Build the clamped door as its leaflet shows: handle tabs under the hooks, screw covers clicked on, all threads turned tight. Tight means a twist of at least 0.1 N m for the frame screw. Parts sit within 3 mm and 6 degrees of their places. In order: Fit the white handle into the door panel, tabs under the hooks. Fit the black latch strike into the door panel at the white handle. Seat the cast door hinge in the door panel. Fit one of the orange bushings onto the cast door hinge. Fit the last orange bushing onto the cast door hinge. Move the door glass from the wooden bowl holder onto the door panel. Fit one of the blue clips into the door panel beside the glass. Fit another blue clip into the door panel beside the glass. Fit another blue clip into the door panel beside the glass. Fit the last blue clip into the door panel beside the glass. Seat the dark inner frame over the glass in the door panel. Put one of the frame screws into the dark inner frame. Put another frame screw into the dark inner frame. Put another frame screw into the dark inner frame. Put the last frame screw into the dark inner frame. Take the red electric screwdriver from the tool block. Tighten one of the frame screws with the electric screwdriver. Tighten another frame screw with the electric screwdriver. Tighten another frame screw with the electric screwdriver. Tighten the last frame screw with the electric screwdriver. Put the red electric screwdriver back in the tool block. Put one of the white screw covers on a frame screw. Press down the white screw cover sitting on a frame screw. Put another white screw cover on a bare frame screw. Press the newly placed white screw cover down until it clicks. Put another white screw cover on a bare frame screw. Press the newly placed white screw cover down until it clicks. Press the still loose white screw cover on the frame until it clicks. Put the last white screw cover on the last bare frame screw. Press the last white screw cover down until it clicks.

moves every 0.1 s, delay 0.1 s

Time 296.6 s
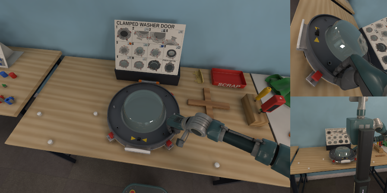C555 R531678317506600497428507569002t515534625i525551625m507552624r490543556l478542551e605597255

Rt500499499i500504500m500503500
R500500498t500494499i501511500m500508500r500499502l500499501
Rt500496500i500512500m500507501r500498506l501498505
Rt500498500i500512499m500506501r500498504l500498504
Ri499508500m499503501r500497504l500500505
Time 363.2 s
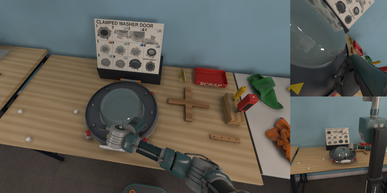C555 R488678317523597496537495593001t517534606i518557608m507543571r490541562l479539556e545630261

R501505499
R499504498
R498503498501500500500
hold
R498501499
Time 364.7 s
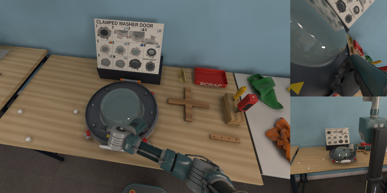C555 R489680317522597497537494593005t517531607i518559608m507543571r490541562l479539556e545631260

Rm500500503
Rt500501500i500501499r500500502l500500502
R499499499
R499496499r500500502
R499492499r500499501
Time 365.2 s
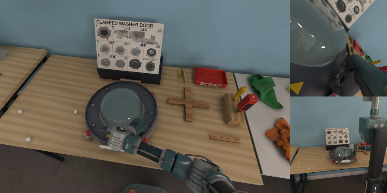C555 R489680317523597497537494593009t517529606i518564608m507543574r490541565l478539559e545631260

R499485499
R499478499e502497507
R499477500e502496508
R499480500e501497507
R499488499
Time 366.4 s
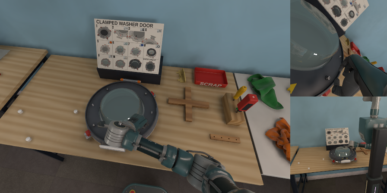C555 R489669317523597497537494593016t518525612i517570615m506543580r490539569l479539560e546629263

Rt498467508i503527506m498558538r497556550l494541547
Ri502515500m499551517r499558531l492562530
Rt498490498i503506499m500522502r500540508l494552508
Ri502504499m500510500r500520499l499527495
Rr500511498l500511495
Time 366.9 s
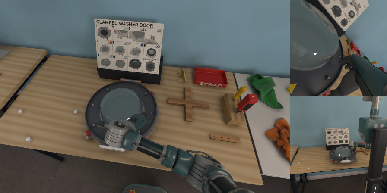C555 R489669317522597497537494593096t516489623i520604625m504602625r488598623l472596607e546629263

Rt499499500l500507496
hold
hold
hold
R505496501t500506501i500490501m500494499r500494500l500495503
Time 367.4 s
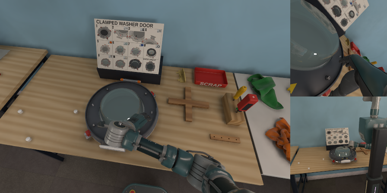C555 R489669317523597497537494593096t515488623i521606624m504606626r488607621l472603603e546629263

R513492502t500511501i500485501m500489499r500488500l500491505
R526486505500499501500t500514502i500485501m500489500r500487500l500490505
R537480508500498502500t500512501i500489500m500488500r500487500l500490504
R548474511500497503500i500495500m500489500r500494500l500497501
R554471511500497503500i500497500m500495500r500494500l500496501e552484498
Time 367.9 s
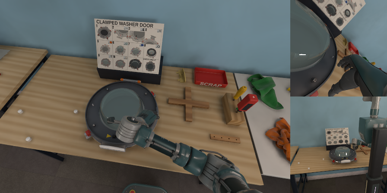C555 R501662320521598498535495593071t515503627i521587625m504592625r488591621l472590609e556628262

R556469512500497502500t500501498m500496500r500496500e553480497
R556469512500497502500t500497499i500498500e551478495
R555469512500497503500t500499500m500497500e549476491
R555469512500497503500t500503500i501500500m500499500e548473489
R556469512500497502500t500504500i500499500e545470487
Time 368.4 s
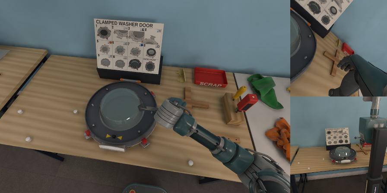C555 R530646327515599499530496595067t515503624i520585625m504586625r488586621l473584611e582618259

R556470512500497502500i500499500e543468484
R557474512500497503500t500502500i500501500e541467480
R558479513500497503500i500501500e538466478
R560487513500497503500e533467476
R561494514500497503500e528468475
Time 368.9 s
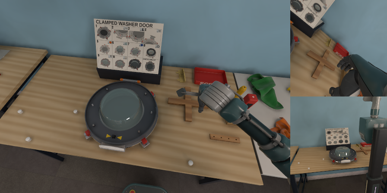C555 R561634334511599500524498597063t515507625i521585625m504586625r488586621l473584611e603601251

R562500513500497503500e523470476
R563502513500497503500
R563503514500497503500
R563503514501497503500
R563503514501497503500
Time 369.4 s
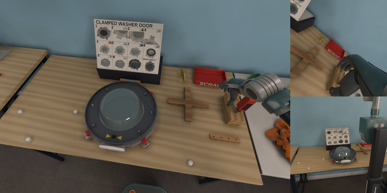C555 R593635343505600499519500598063t515508625i521585625m504586625r488586621l473584611e614587241

R562503513500497503500
R556503512500497503500
R547502510501497502500
R533501506501498501500
R520500503
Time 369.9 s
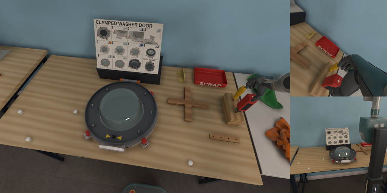C555 R623637350500600500513500599063t515508625i521585625m504586625r488586621l473584611e615584242

R508500501
hold
R499500499500500500500
hold
hold
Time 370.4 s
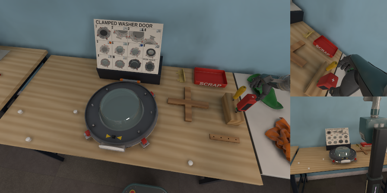C555 R627637350500600500513500599063t515508625i521585625m504586625r488586621l473584611e615584244

R498499499
hold
R497498499
hold
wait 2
R501504496
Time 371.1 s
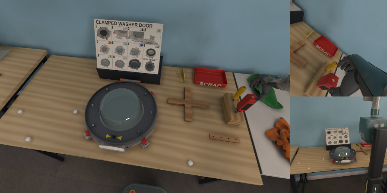C555 R626637350500600500513500599063t515508625i521585625m504586625r488586621l473584611e615584244

R502510494501499501500
R503518494
R502523496501499501500
R500527498
R499528499
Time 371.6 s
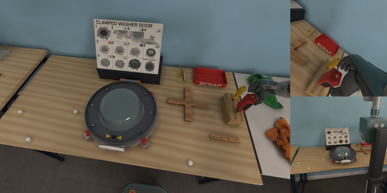C555 R628646349498600501512499599063t515508625i521585625m504586625r488586621l473584611e614586243

R498529499
R498527499
R498522499
R498516499
R498508499
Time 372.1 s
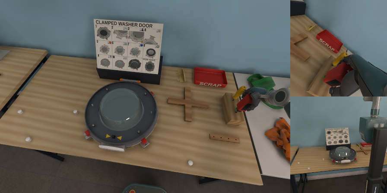C555 R628659349498600501512499599063t515508625i521585625m504586625r488586621l473584611e610592245

hold
hold
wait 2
R498499498501501499500t500504500i500495500m500495500r500495500l499502499
R497498498502502498500l499502499
Rt500505500i500495500m500495500r500495500l499502499
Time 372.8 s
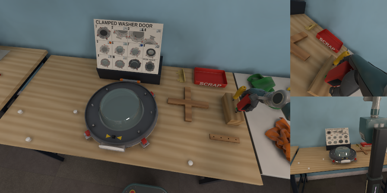C555 R628661349499600502513499599059t515509625i521583625m504583625r488584621l473584611e610593245

Rt500504500i500495500m500495500r500495500l499503498
Rt500504500i500495500m500495500r500495500l499503498
Rt500504500i500495500m500495500r500495500l499504498
Rt500504500i500495500m500495500r500495500l499508498
Rt500504500i500495500m500495500r500495500
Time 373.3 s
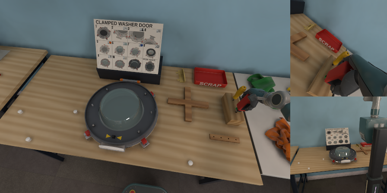C555 R627661349500600503513497599045t515515625i521575625m504576625r488576621l473583611e610593244

Rt500504500i500495500m500495500r500495500
Rt500504500i500495500m500495500r500495500
Rt500501500i500499500m501500500r500495500
Rt501512498i500494499m500497499r500496500
Rt502524494i500488497m500495498l500499500
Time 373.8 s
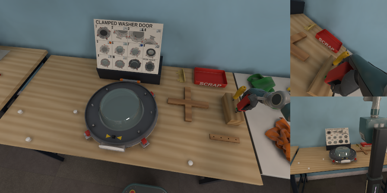C555 R627661349500600503513497599039t515517625i521572626m504572626r488569621l472590609e610593244

Rt502532490i500484495m500492497
Rt502530491i500483495m500491497l500498500
Rt502530491i499481495m500489497r500498500l500498501
Rm500488497l500497501
hold
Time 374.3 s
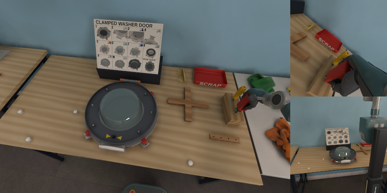C555 R627661349500600503513497599036t515521624i521572625m504572625r488566621l472588609e610593244

Rl501500500
hold
hold
hold
R499499498
R500499498
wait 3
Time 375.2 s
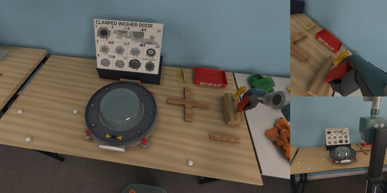C555 R628661348500600503513497599036t515521624i520572626m503572626r488565621l473588610e610593244

R498495498
R498490498e504494500
R499481499
R499473499
R498466498
R497463498
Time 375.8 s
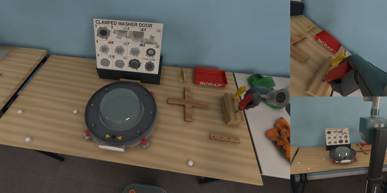C555 R628655348500600503513497599036t515521624i520572626m503572626r488565621l473588610e612590242

R492464498
R485469498
R473477499
R463484500
R454491500
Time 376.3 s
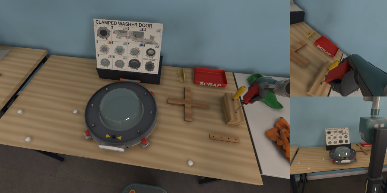C555 R622639348500600503513497599036t515521624i520572626m503572626r488565621l473588610e616583240

R453494500
R461496500
R472497499
R486498499500501500500
hold
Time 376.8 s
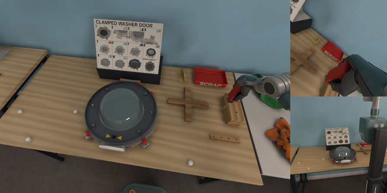C555 R602636348500600503513497599036t515521624i520572626m503572626r488565621l473588610e615586240

R498498499
hold
R497498500
R492498501
R484498503
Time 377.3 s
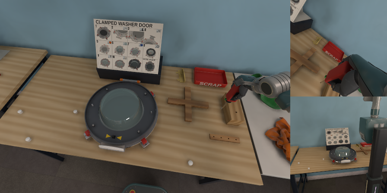C555 R601636348500600503514497599036t515521624i520572626m503572626r488565621l473588610e614586241

R470498507
R457498511500499499500
R444498515
R438498517e478519533
R435498518500499499500
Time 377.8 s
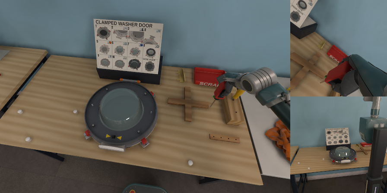C555 R584636353500600503513497599036t515521624i520572626m503572626r488565621l473588610e609593249

R436498518t501529491m501488496l500501500
R435498518
R436497518500499500500
R435498517
R436498517500499499500
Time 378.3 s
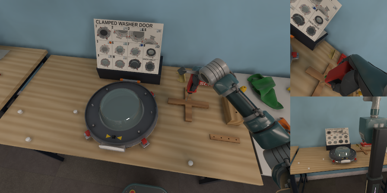C555 R551636362501600502512498599036t515521624i520571626m504572626r488565621l473588610e593603268

R435498518e457504535
R436497518e456500534
R436498517e453498531
R437498517501499499500e451496528
R442498515e454494524
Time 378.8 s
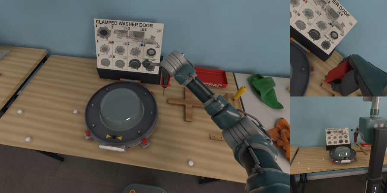C555 R518635372501600502511498599036t515521624i520571626m504572626r488565621l473588610e570605285

R451497513
R465498509
R478498505
R489498501
hold
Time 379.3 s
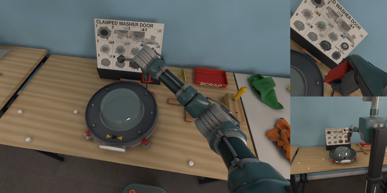C555 R496635378502600502510498599036t515521624i520571626m504572626r488565621l473588610e552603293

hold
hold
hold
hold
R499501499
R499503499
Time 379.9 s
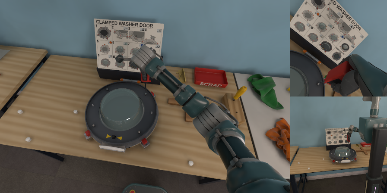C555 R495635378502600502510498599036t515521624i520571626m504572626r488565621l473588610e551603294

R499506499
R499507499
R499507499
R499505499
hold
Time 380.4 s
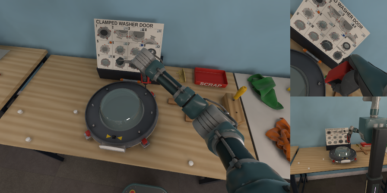C555 R496639378502600502510498599036t515521624i520571626m504572626r488565621l473588610e551604293

hold
R499500499
R499502498
R499503498
R500504498
R500505498
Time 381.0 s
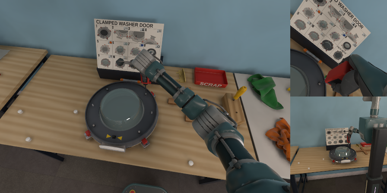C555 R495639378502600503510497599036t515521624i520571626m504572625r488565621l473588610e550604293

R500505498499501500500
hold
R500506499
R500506499500501499500t503529492
hold
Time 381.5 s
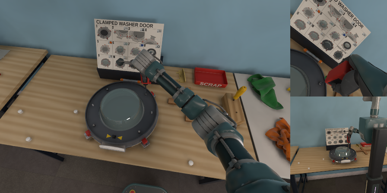C555 R495640379502600502511498599036t514520624i520571626m504572625r488565621l473588610e550604293

hold
R501505498
R501505498499501500500
hold
hold
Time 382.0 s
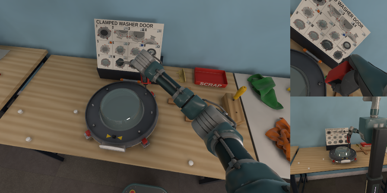C555 R495640379502600502511497599036t514520624i520571625m504572625r488565621l473588610e550604293

R500505498500501499500
hold
hold
R500505499500501500500t504530492
hold
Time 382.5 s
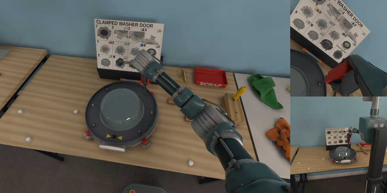C555 R495640379502600502512498599036t514520624i520571625m504572625r488565621l473588610e550604293

R500506498
hold
hold
R500505498
R500505498500501499500
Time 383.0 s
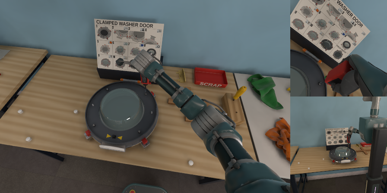C555 R495640379502600502513498599036t515520624i520571626m504571625r488565621l473588610e549604293

hold
R500505498500501500500
hold
hold
R500505498499501499500
